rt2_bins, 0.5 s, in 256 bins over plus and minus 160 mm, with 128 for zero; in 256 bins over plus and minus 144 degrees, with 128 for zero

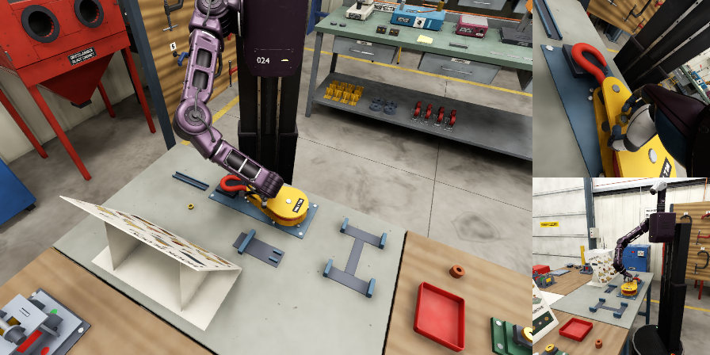R 300 -30 60, 0 1 -100, -100 1 0, 15, tips 14 20 91, 14 59 91, 6 36 62, -8 34 56, -18 32 50. Base. Camera 918 -58 787, -70 4 -71, 4 100 2

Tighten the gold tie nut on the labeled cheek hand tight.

0 128 129 128 128 128 128 208 128 128 128 128 128 128 128 128 128 128 128 128 128 128 128 128 128 128
